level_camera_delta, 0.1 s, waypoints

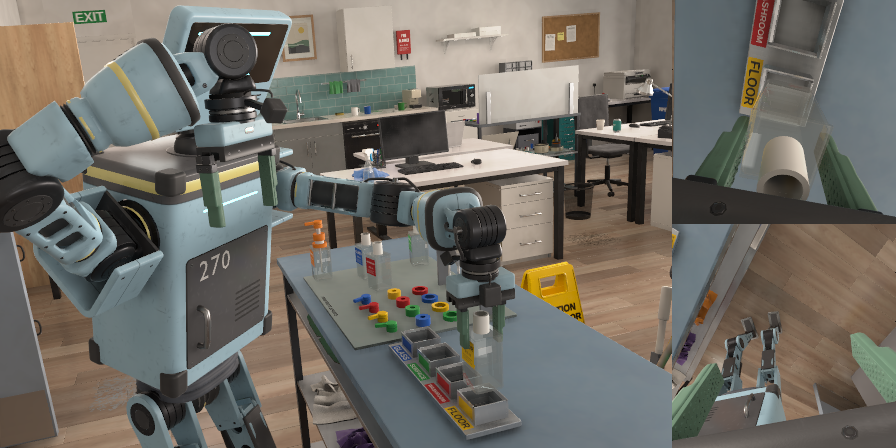R -143 181 825, 0 100 0, -49 0 -87, 110. L 221 498 1009, -1 100 0, 96 0 27, 55. Base. Camera 1515, -2 25 97, 100 9 0

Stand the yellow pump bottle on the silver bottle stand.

R501500501500500500500 L500506500499500500490 B500500500
